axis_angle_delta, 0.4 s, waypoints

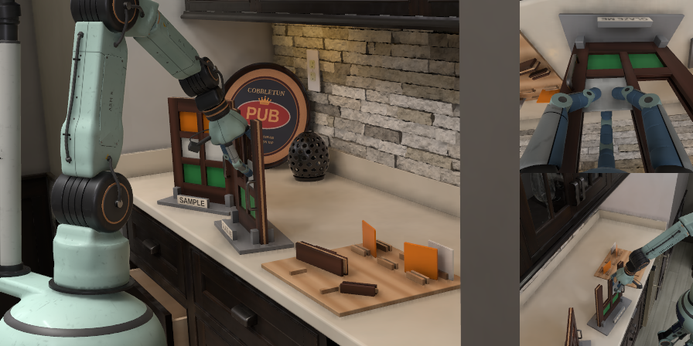R 452 10 182, 40 -20 -90, 84 47 27, 20, tips 0 -18 147, 16 9 147, -16 9 147. Base. Camera -1045 -1320 615, 74 64 -22, 65 -76 -5

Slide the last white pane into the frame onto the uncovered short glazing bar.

position: -2.6 1.8 3.1; gripper: 2.0; thumb: 0.0 0.0 0.0; index: 0.0 0.0 0.1; middle: 0.0 0.0 0.0
base: 0.0 0.1 0.0
